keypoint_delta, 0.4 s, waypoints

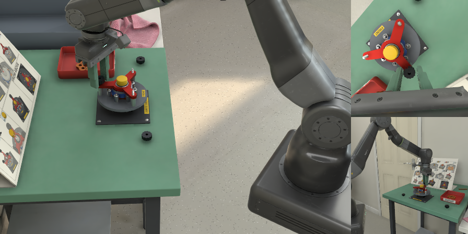R -171 769 1061, 0 100 0, -52 0 -86, 32. Base. Camera 1705, 2 64 77, 100 -3 0

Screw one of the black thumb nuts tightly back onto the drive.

R501500500496501488502501514
